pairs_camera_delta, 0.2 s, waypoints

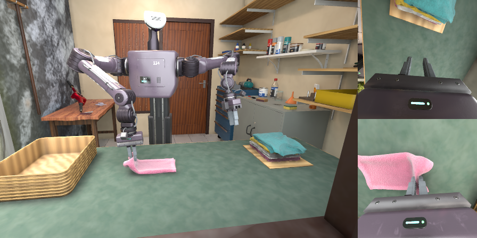R -211 182 842, 8 96 28, -99 11 -12, 7. L 288 20 952, 17 99 4, 29 -1 -96, 30. Base. Camera 453, 0 -96 -27

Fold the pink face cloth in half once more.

R: position x=+9 y=-15 z=-3 rotation rx=+0.0 ry=-0.2 rz=+0.7 grip=-2 | L: position x=+0 y=+0 z=+0 | base forward=+0 left=+0 turn_left=+0.0
